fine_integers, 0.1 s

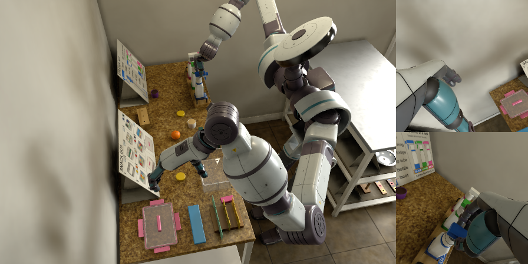R 384 -584 229, -1 -1 -100, 7 -100 0, 23, tips 22 36 153, 34 80 154, 9 79 154. L 663 446 634, 0 0 -100, -100 0 0, 119, tips 21 14 152, 30 -130 154, 6 -130 154. Base. Camera 703 981 1398, -12 -67 -73, -98 21 -3
38395,-58378,22929,31347,1150,-137,2254,2194,3624,15270,3352,7983,15415,914,7853,15421,66305,44638,63440,-22204,22224,25,11900,2140,1354,15193,2992,-12961,15359,581,-13013,15448,0,0,0

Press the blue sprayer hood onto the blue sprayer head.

38394,-58376,22629,31354,1143,-142,794,2431,7036,13969,3100,6400,14927,776,5969,14539,66375,44690,63374,-22210,22229,26,11900,2138,1351,15194,2992,-12959,15360,581,-13011,15448,-9,-6,2
